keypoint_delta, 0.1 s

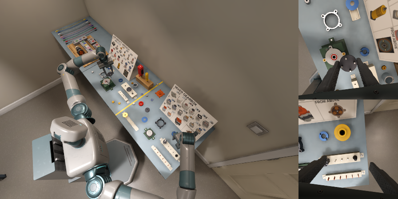R 201 1019 179, 0 100 0, 42 0 -91, 128. L -391 1017 862, 0 100 0, 86 0 50, 51. Base. Camera 1173, -1 87 49, 100 1 0

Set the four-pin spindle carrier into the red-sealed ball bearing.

R500501500 L454510479491500495508500505 B500500500
